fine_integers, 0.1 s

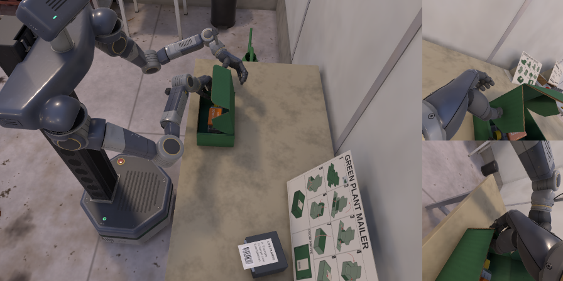R 454 232 60, 50 1 -86, -2 100 0, 4, tips 15 35 124, 23 53 125, 5 54 125, -13 54 122, -27 51 109. L 560 247 154, 4 -94 -34, -100 -4 -1, 59, tips 14 -12 124, 21 -86 126, 4 -85 125, -13 -86 122, -27 -88 110. Base. Camera 536 -718 1119, -4 55 -83, 100 9 1
45409,23241,6003,-291,26145,116,351,1490,3513,12434,2283,5300,12522,471,5428,12490,-1277,5412,12201,-2743,5100,10886,56001,24700,15366,14938,-14430,10532,5907,1376,-1157,12448,2088,-8578,12567,407,-8549,12522,-1279,-8589,12190,-2692,-8759,10965,0,0,0

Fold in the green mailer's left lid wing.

45406,23231,5354,-266,26210,83,0,1991,7116,10548,1928,3516,11635,447,4700,12114,-1143,4614,11886,-2673,5061,10866,55808,21848,15188,14900,-14424,10503,5258,1496,-1299,12453,2089,-8243,12567,407,-8137,12519,-1279,-8089,12190,-2713,-8584,10929,-5,-2,-1
